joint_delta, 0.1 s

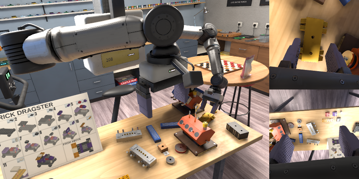R joints 100 28 -89 79 -82 97 -128, 603 -148 432, 0 0 -100, 0 -100 0, 94. L joints 50 80 -98 106 116 -32 -85, 332 388 67, 9 -56 -82, -99 -16 0, 54. Torso joints 574. Base. Camera 889 -380 645, -79 43 -43, 51 85 -8

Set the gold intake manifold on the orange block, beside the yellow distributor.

L499498500498501503501500 B500500500
